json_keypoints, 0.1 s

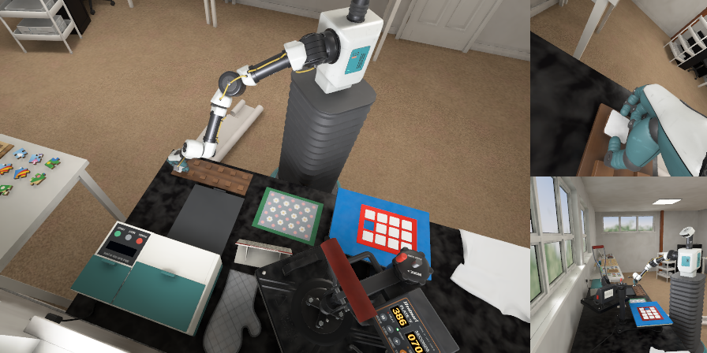R -50 -783 15, 0 0 -100, -76 -65 0, 21, tips 16 21 107, 17 71 107, 6 43 69, -10 41 61, -21 40 55. Base. Camera 819 -764 1124, -50 26 -83, 40 91 4
{"arm": {"points": [-50.1, -783.6, 134.6, -34.6, -769.9, 14.6, -65.9, -796.9, 14.6], "thumb": [16.5, 21.1, 106.5], "index": [16.7, 71.4, 107.4], "middle": [6.5, 43.4, 68.6], "ring": [-10.2, 40.5, 61.0], "little": [-21.1, 39.7, 55.3]}, "base": [0.0, 0.0, 0.000]}

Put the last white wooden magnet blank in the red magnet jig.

{"arm": {"points": [-50.2, -783.6, 136.9, -40.4, -774.8, 16.9, -60.4, -792.0, 16.9], "thumb": [16.4, 24.4, 105.4], "index": [16.8, 67.1, 106.2], "middle": [6.5, 43.4, 66.5], "ring": [-9.9, 41.1, 58.9], "little": [-20.9, 39.8, 54.0]}}
